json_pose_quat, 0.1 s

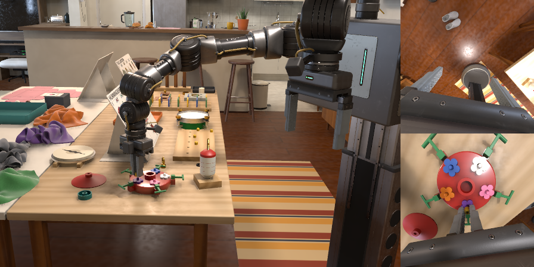R 634 -350 67, -1 0 -100, -34 94 0, 13. L 544 295 370, 0 0 -100, 0 -100 0, 110. Base. Camera 1104 792 597, -50 -81 -31, -85 52 2
{"right": {"position": [0.634, -0.350, 0.067], "rotation": [0.004, 0.172, -0.985, -0.001], "gripper": 0.013}, "left": {"position": [0.544, 0.295, 0.370], "rotation": [0.000, 1.000, 0.000, 0.000], "gripper": 0.110}, "base": [0.000, 0.000, 0.000]}

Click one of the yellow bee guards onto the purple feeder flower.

{"right": {"position": [0.633, -0.349, 0.068], "gripper": 0.000}}
